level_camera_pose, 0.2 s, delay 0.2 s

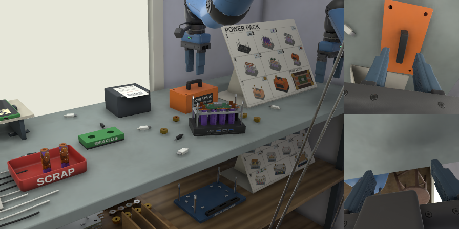R 541 314 1190, 0 100 0, 80 0 60, 94. L 77 284 1174, 0 100 0, -64 0 77, 40. Base. Camera 417, 0 36 93, 100 0 0
R635578547500600500580500560094 L519571543500600500436500577040 B500500500

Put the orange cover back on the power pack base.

L519572544500600500436500577040
